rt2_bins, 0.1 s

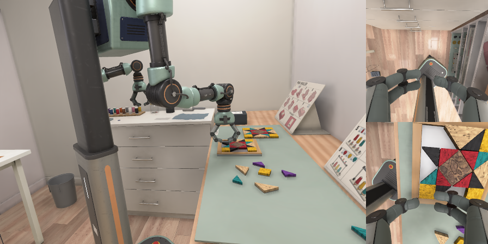R 392 -221 59, 0 0 -100, 71 -70 0, 25, tips 0 -22 129, 12 20 131, -12 20 130. L 288 316 211, 1 0 -100, 58 -81 1, 22, tips 0 20 130, 12 -19 131, -12 -19 130. Base. Camera -330 -791 390, 62 75 -24, 75 -66 -8

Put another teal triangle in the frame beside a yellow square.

0 128 128 128 128 128 128 209 128 128 128 128 130 129 128 130 129 128 128 128 128 128 128 211 128 128 128 128 128 128 128 128 128 128 128 128
